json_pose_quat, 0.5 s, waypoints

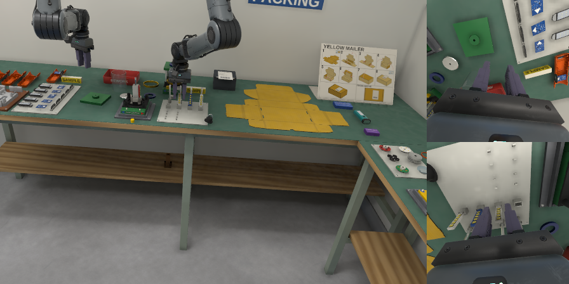R 194 -183 875, 0 0 -100, 0 100 0, 30. L 300 267 950, 0 0 -100, 50 87 0, 34. Base. Camera -1240 -282 1501, 86 -5 -51, 0 -100 9
{"right": {"position": [0.194, -0.183, 0.875], "rotation": [0.000, -0.002, 1.000, 0.000], "gripper": 0.030}, "left": {"position": [0.300, 0.267, 0.950], "rotation": [0.000, 0.258, 0.966, 0.001], "gripper": 0.034}, "base": [0.000, 0.000, 0.000]}

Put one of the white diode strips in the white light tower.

{"right": {"rotation": [0.000, -0.002, 1.000, 0.001], "gripper": 0.000}}
